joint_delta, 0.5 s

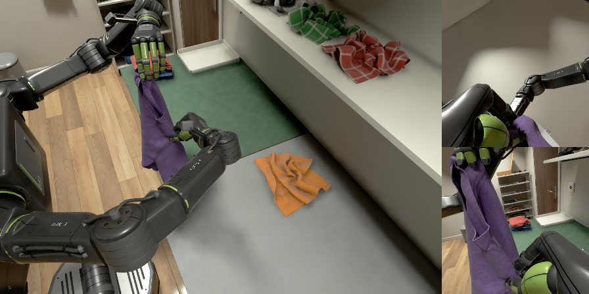R joints 113 36 -121 75 0 67 142, 473 -70 1187, -59 47 -65, 48 86 18, 0, tips 14 38 125, 19 50 126, 4 48 126, -12 47 122, -28 49 109. L joints 89 23 -47 72 139 -79 -45, 442 -3 1355, -22 -64 -74, 23 70 -68, 0, tips 14 -39 125, 19 -52 126, 4 -50 125, -13 -47 122, -28 -49 109. Torso joints 476. Base. Camera 345 -648 1803, 28 59 -76, 90 -43 0

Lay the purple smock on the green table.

R526614511637471330426500t504529487i501483493m501492496r500501500 L485544479571480592527500t504470487i500517493m500507496r500500500l500500500 T498 B500500500
